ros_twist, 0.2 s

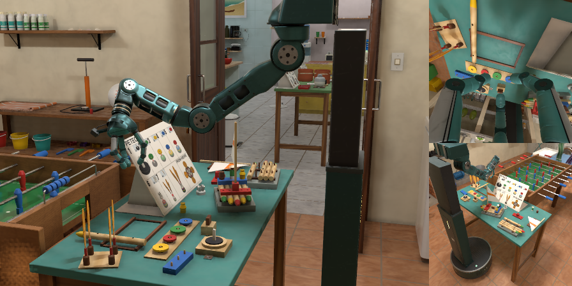R 549 195 224, -26 10 -96, -29 -96 -2, 43, tips 0 -30 153, 26 15 152, -26 15 152. Base. Camera -168 1637 668, 28 -93 -23, -96 -29 -1

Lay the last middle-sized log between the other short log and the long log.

twist: {linear: {x: 0.010, y: 0.200, z: -0.118}, angular: {x: -0.19, y: -0.40, z: 0.40}}
gripper: {position: 0.043}
thumb: {thumb_x: 0.000, thumb_y: 0.000, thumb_z: 0.000}
index: {index_x: 0.000, index_y: 0.000, index_z: 0.000}
middle: {middle_x: 0.000, middle_y: 0.000, middle_z: 0.000}
cmd_vel: {linear: {x: 0.000, y: 0.000}, angular: {z: 0.00}}
